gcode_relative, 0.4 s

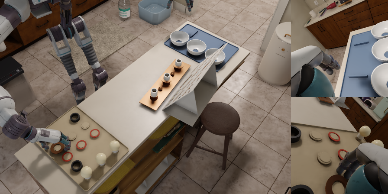R 740 -492 29, -1 0 -100, 56 83 0, 76, tips 21 10 153, 34 106 155, 9 106 155. L 382 612 194, 0 0 -100, -70 -71 0, 119, tips 22 14 152, 34 -130 153, 9 -130 155. Camera 1557 -551 1267, -50 38 -78, 60 80 0

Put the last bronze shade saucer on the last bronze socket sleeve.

T1 G91 G1 X0.0 Y0.0 Z0.0 A0.0 B0.0 C0.0 S54.3
T1 M100 (thumb) 0.1 8.0 0.0
T1 M100 (index) 0.0 -9.8 0.0
T1 M100 (middle) 0.0 -5.7 -0.4
